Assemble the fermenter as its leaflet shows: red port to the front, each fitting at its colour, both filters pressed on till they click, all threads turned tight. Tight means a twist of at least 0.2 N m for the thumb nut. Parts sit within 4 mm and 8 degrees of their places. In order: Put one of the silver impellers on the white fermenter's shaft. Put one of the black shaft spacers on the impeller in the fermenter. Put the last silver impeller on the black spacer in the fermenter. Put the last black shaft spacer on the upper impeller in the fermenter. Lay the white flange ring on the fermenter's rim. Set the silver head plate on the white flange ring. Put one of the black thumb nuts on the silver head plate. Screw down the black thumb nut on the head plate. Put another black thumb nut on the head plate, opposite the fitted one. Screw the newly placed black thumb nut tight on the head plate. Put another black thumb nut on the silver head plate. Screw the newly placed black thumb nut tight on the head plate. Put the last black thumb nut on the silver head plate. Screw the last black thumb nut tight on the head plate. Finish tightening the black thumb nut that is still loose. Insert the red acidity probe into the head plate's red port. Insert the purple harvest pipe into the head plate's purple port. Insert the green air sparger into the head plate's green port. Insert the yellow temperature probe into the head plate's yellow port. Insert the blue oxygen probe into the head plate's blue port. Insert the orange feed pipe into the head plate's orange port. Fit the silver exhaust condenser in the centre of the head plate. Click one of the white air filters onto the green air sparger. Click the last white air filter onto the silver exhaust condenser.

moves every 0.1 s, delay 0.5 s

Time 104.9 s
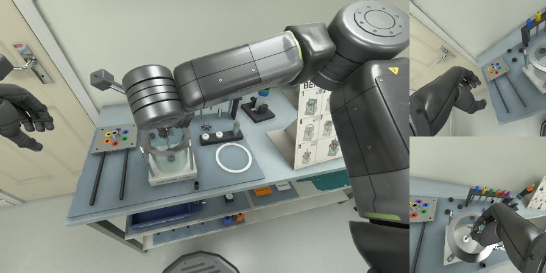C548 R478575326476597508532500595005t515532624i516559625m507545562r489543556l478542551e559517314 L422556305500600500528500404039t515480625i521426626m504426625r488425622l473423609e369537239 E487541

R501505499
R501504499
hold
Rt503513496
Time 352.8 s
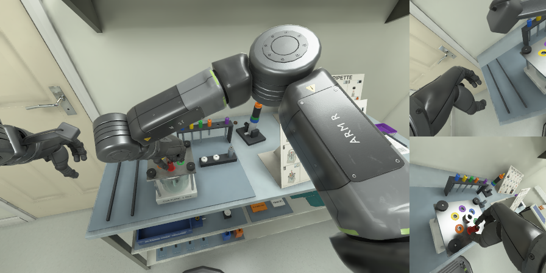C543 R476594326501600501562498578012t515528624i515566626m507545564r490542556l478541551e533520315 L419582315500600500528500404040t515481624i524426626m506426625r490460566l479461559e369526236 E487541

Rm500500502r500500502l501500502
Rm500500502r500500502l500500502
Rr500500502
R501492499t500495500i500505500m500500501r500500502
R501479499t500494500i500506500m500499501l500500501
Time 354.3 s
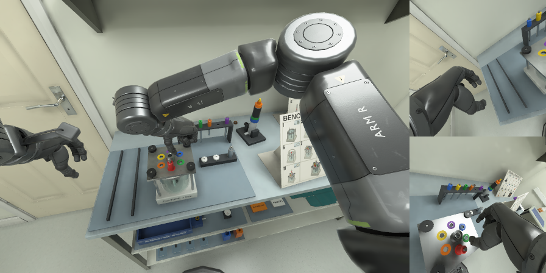C543 R486586338501600501562498578023t515520624i516574626m506543574r490540566l478539560e545517317 L419582315500600500528500404040t515481624i524426626m506426625r490460566l479461559e369526236 E487541

R533506543
R532507543500500500500
R532507542
R533507543
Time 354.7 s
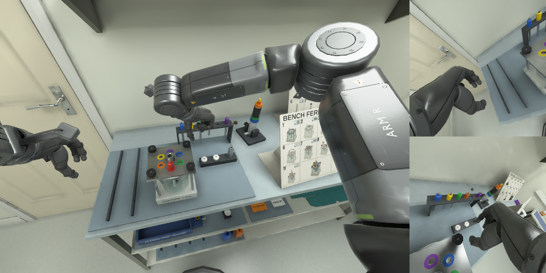C543 R498589355501600500562499578023t515520624i516574626m506543574r490540566l478539560e557520319 L419582315500600500528500404040t515481624i524426626m506426625r490460566l479461559e369526236 E487541

R533508542
R532509542
R528509536
R523509529
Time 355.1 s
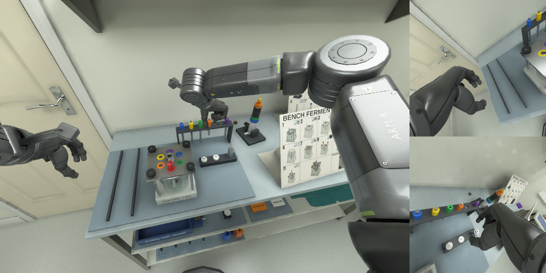C543 R511592373500600500562500578023t515520624i516574626m506543574r490540566l478539560e565524319 L418582315499600500528500404040t515481624i524426626m506426625r490460566l479461559e369526236 E487541

R515507519
R507504508
hold
hold
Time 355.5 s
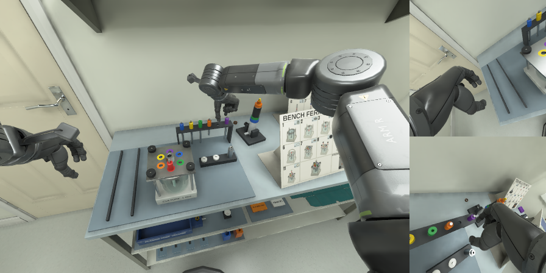C543 R524596390500600500562500578023t515520624i516574626m506543574r490540566l478539560e568530320 L418582315500600500528500404040t515481624i524426626m506426625r490460566l479461559e369526236 E487541

R501498499500501501500
hold
R501499500
hold
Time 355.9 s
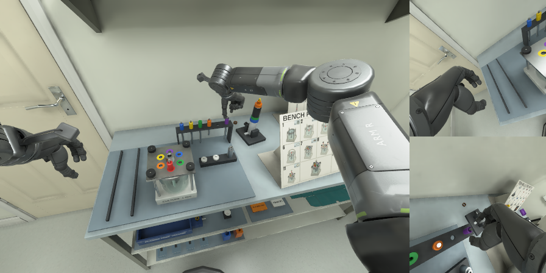C543 R530599398500600500562500578023t515520624i516574626m506543574r490540566l478539560e568533321 L418582315499600500528500404040t515481624i524426626m506426625r490460566l479461559e369526235 E487541

R500501499t500503500i499496500
R500508499t500506500i499494500
R499516500i500494500
R500519500t500505500i500493500
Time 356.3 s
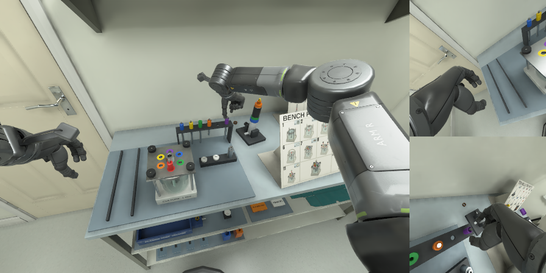C543 R530599398500600500563500578023t515520624i516574626m506543574r490540566l478539560e568534321 L418582315500600500528500404040t515481624i524426626m506426625r490460566l479461559e369526235 E487541

R500516500t500504500i500493500
R501509499500499500500t500504500i500493500
Rt500504500i501493500
Rt500504500i501493500
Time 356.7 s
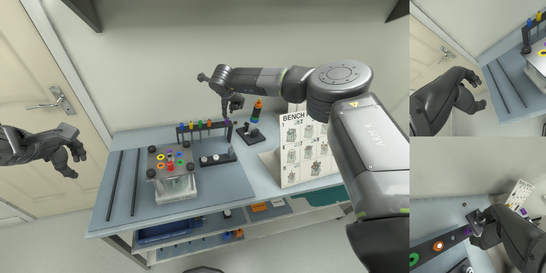C543 R530600399500600500563500578020t515523624i515571626m506543574r490540566l478539560e568534321 L418582315499600500528500404040t515481624i524426626m506426625r490460566l479461559e369526235 E487541

Rt500504500
Rt500503499i501494498
Rt501509497i502490496m500500498r500500498l501500498
Rt501514495i502485494m500500497r500500497
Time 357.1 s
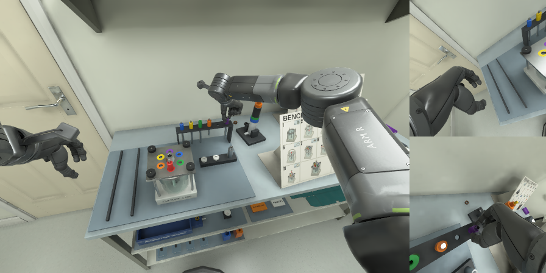C543 R530607399500600500562500578010t515528624i515563626m506543574r490540566l478539560e567538322 L418582315499600500528500404040t515481624i524426626m506426625r490460566l479461559e369526235 E487541

Rt501515495m500500497l501501497
Rt501515496i502485495m500500497r500500497
R501492499m500500497r500500497l501500497
R501479499m500500497l500500498
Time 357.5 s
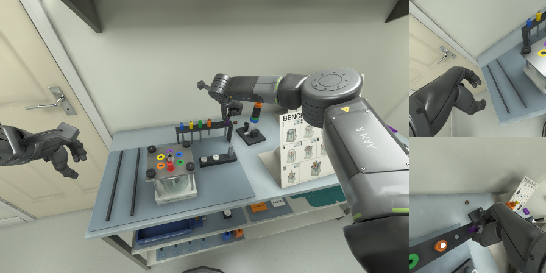C543 R530606399500600500562500578006t515530625i516559627m506543574r490540566l478539560e567538322 L418582315499600500528500404040t515481624i524426626m506426625r490460566l479461559e369526235 E487541

R501463499m500500497r500500497l500500498
R500450499m500500497l500500498
R500442499e498472494
R500441499m500500497r500501498l500501498
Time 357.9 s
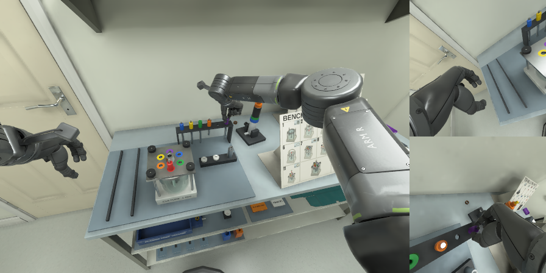C543 R530607399500600500562500578005t515531624i516558626m506544570r490540562l479540556e567537322 L418582315499600500528500404040t515481624i524426626m506426625r490460566l479461559e369526235 E487541

R496442494
R488446486
R478454476m500501498r499501499l500501499
R470464468
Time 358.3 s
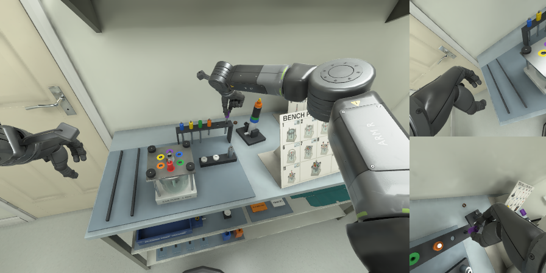C543 R530594399500600500562500578005t515531624i516558626m506544567r490540559l479540554e568532321 L418582315499600500528500404040t515481624i524426626m506426625r490460566l479461559e369526235 E487541

R463474462
R461483459r500501499
R459490458
R460494458
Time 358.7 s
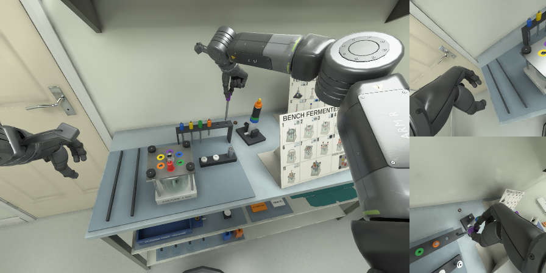C543 R528572397500600500562500578005t515531624i516558626m507544565r490541558l479541552e567521318 L418582315499600500528500404040t515481624i524426626m506426625r490460566l479461559e369526235 E487541

R459497457
R459498457
R460500457e471490493
R460502457e469491492
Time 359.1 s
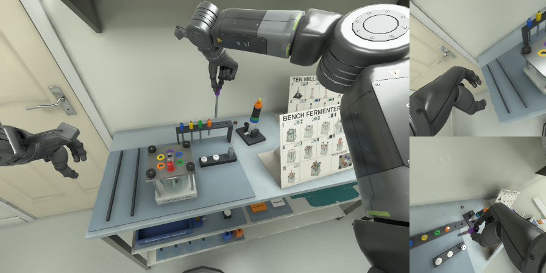C543 R513561383500600500562500578006t515531624i516558626m507545563r490542557l478541551e562513315 L418582315499600500528500404040t515481624i524426626m506426625r490460566l479461559e369526236 E487541

R461504458500500500500e468496493
R462506460e468500494
R468510466
R478514476
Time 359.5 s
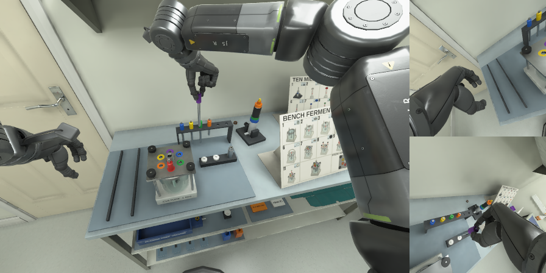C543 R497559366500600500562500578006t515531624i516558626m507545563r490542556l478541551e554509314 L418582315500600500528500404040t515481624i524426626m506426625r490460566l479461559e369526236 E487541

R489512486
R496506494
R500501498
hold
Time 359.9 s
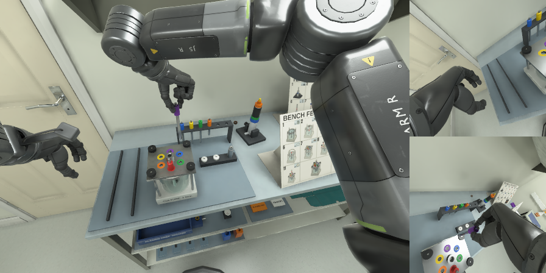C543 R480561350500600500562500578006t515531624i516558626m507545563r490542556l478541551e542507311 L419582315500600500528500404040t515481624i524426626m506426625r490460566l479461559e369526236 E487541

hold
hold
R501501499
R501503499
